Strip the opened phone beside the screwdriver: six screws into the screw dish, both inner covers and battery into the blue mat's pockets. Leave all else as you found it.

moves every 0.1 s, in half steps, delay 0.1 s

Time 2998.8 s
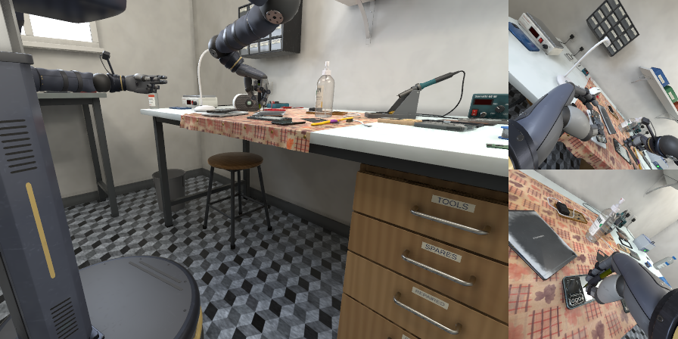C517 R503507492516599504598484512003t515537624i524556626m506554625r490543556l478542551e513448421 L403486529597500475475500403035t515478624i524428625m506428625r490460566l478461559e312483448

R499502497498494499500t499507498
R499502494498490499500i498495498
R498502496i498495498
R498504499499498502500t499506498
Rm500497498
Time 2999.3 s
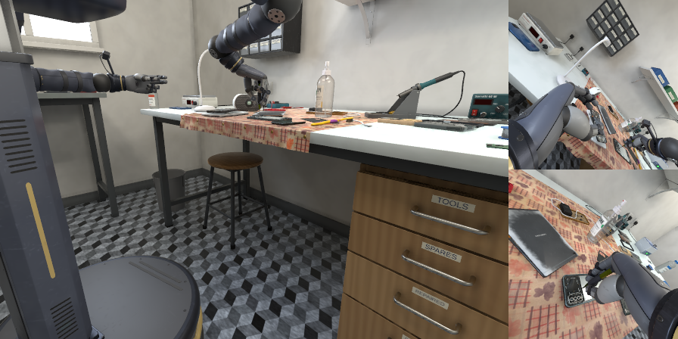C517 R503507492516599504597484517003t515537624i524556626m506554625r490543556l478542551e514448420 L403486529597500475475500403035t515478624i524428625m506428625r490460566l478461559e312483448

Rr500499501l501500501
Ri499496499
Rt500508497i499495498m499496498
Rt500509497i498494498m499495498r499500499
Rl500500499
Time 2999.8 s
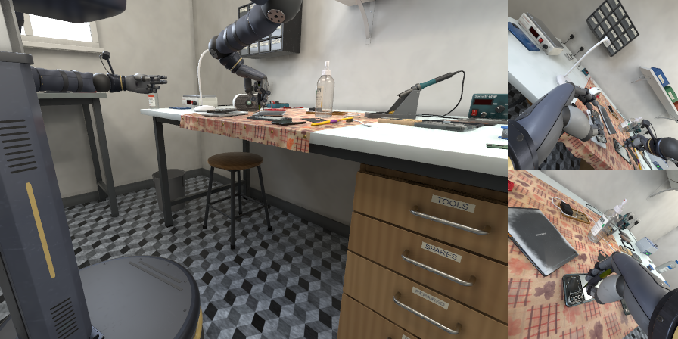C517 R503508492516599503597484517003t515537624i525556626m506554625r490542557l478541552e514448420 L403486529597500475475500403035t515478624i524428625m506428625r490460566l478461559e312483448

Rt500510497i498493498m500495498
Rr500501499
hold
Rt499509497i498494498
Rt499507498i498495498m500496498
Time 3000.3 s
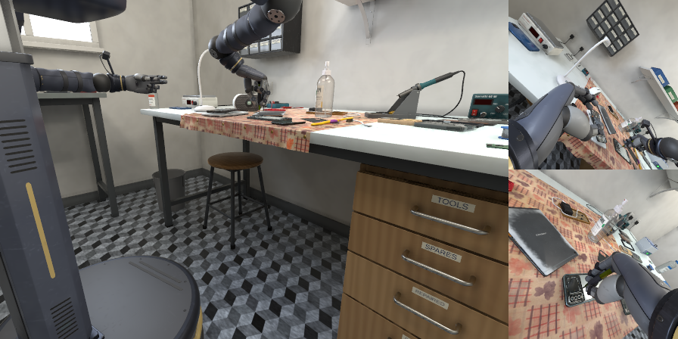C517 R503508492516599503597484517003t515537624i525556626m506554625r490543556l478541551e514448420 L403486529597500475475500403035t515478624i524428625m506428625r490460566l478461559e312483448

Rt499505498i499496498m500497498
Rt499504499m500497499r500499501l501500501
R498500499i499496499m500498499r500499502l501500502
Rt500508498i498495499m500496499
Rt500509497i498495498m500496497l500500501
R500502500t500507498m500496498r500501499l500500499
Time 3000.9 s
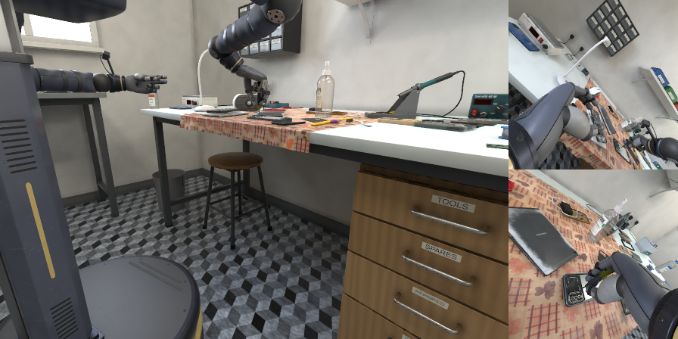C517 R502508492516599503597484517003t514536624i524556626m506554626r490542557l479541552e514448420 L403486529597500475475500403035t515478624i524428625m506428625r490460566l478461559e312483448

R500504500t499505498i499496498m500497498r500500499
Rt499504499i499496499l501500500
Rt499506498i499495498r500500501
Rt500509497i498494498m500495498r499500500
Rm500496498r500500499l500500499
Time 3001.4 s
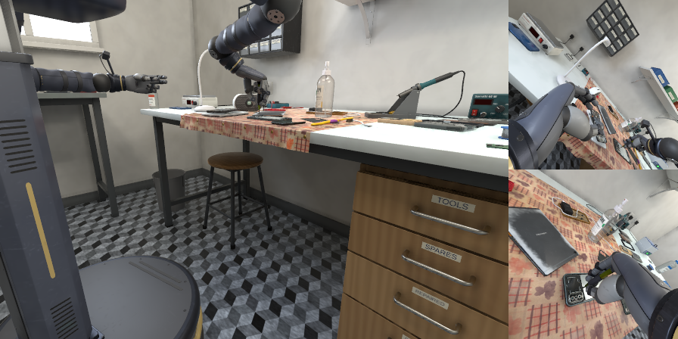C517 R502508492516599504597484517003t514537624i524556626m506554625r490543557l479541552e514448420 L403486529597500475475500403035t515478624i524428625m506428625r490460566l478461559e312483448

hold
Rm500495498r500501499
hold
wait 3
Rt499507498i499494498m500496498
hold
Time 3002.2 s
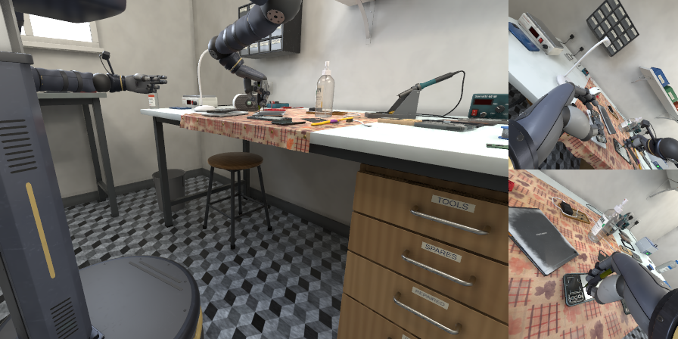C517 R502508492516599504597484517003t515537624i524556626m506553625r490543556l478541551e514448420 L403486529597500475475500403035t515478624i524428625m506428625r490460566l478461559e312483448

hold
hold
R500498500t499506498i499495499
R500496500i499496499
R502496501t499505498m500497498l500500501
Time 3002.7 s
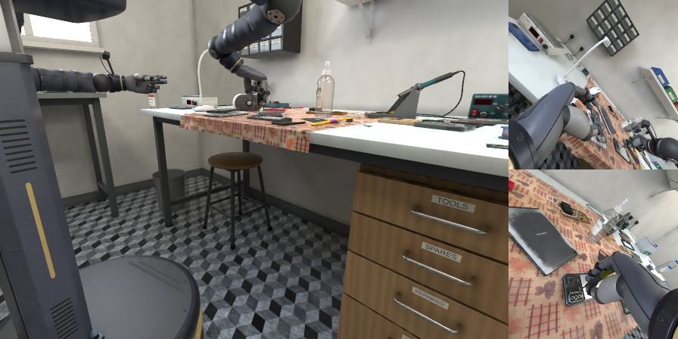C517 R502508492516599503597484517003t514537624i525556626m506554625r490543556l478541551e514448420 L403486529597500475475500403035t515478624i524428625m506428625r490460566l478461559e312483448

Rt499504499r500499501
Rt501504499m500498499r500499502l501500502
Rt501505499m500497499
R500502500t501506499
R500506500
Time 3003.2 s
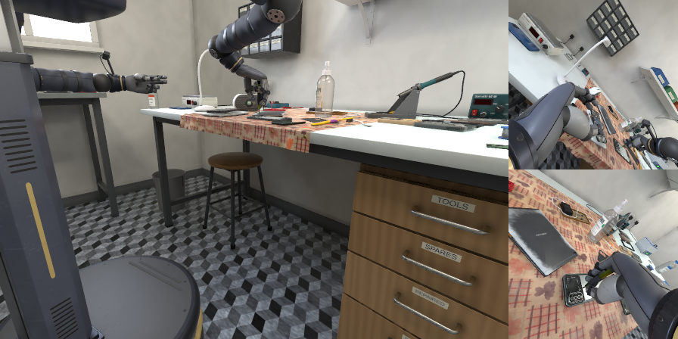C517 R503507492516599503597484517003t515536624i525556626m506554625r490542558l479541553e514448420 L403486529597500475475500403035t515478624i524428625m506428625r490460566l478461559e312483448

Rt500504499m500498499
Rt500503499i498497499r500499501l500499501
Rt500502499r500499502l500499502
Rm500499499r500499503
Rt500501499i499497499l501499502
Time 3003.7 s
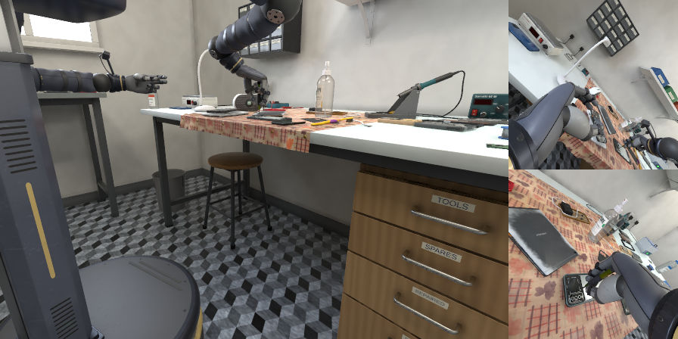C517 R503508492516599504597484517004t515536624i524556626m506554625r490541560l478540554e514448420 L403486529597500475475500403035t515478624i524428625m506428625r490460566l478461559e312483448

Rt500502499r500499502
Rt500506499i499495499m500497499r500500501
Rt500510498i499493498m500496498r500501498l500501499
Rt501512496i498492497m500494497r500500497l500501498
Rt500509497i498494497m500495497r500500497
Rt500506498i498495498m500497498r500501497l500501498
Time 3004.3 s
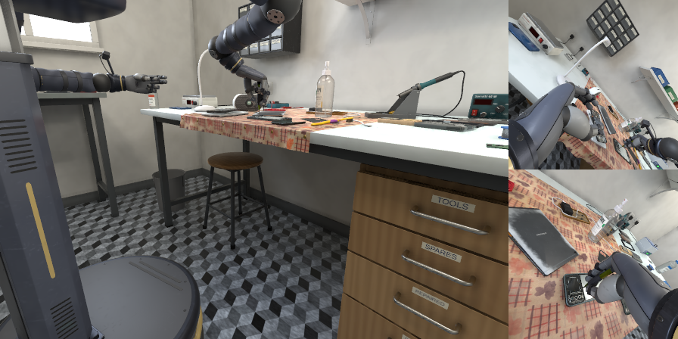C517 R502508492516599504597484517003t515537624i525556626m506553625r490541560l478540554e514448420 L403486529597500475475500403035t515478624i524428625m506428625r490460566l478461559e312483448

R500502500t500504499i499496499m500498499
Rr500501499
Rr500500501
Rt500503499l501500501
Rt499502499i499497498m500498499r500499502l501499502
R500500500t499501500i499497499r500499502
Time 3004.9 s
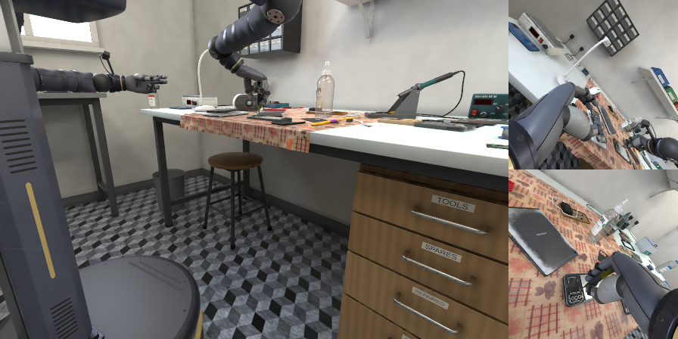C517 R502508492516599504597484517004t515536624i525556626m506554625r490542559l479541554e514448420 L403486529597500475475500403035t515478624i524428625m506428625r490460566l478461559e312483448

R500496500m500499500r500499503l500499502
Rt500506499i498495499m500497499r500500501
Rt500507498r500500499l500500499
R500498500t500505498i499496498
Rt500503499m500498499
R500502500t500502499i499497499m500499499l501500501
